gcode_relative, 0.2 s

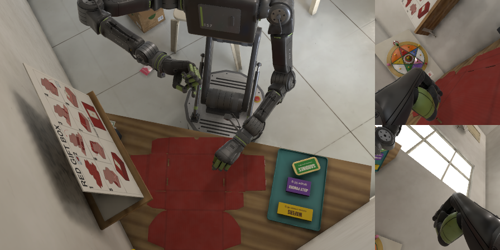R 503 5 1295, 87 50 2, -50 86 7, 0, tips 21 44 80, 17 48 125, 6 43 74, -10 40 66, -22 39 60. L 611 91 911, 56 -31 -77, -67 38 -64, 0, tips 21 -45 80, 17 -48 124, 6 -44 75, -10 -40 66, -22 -39 60. Base. Camera 1025 225 2315, -37 -19 -91, -25 96 -9

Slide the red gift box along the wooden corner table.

T1 G91 G1 X14.3 Y11.9 Z1.5 A0.3 B1.4 C-0.2 S0.0
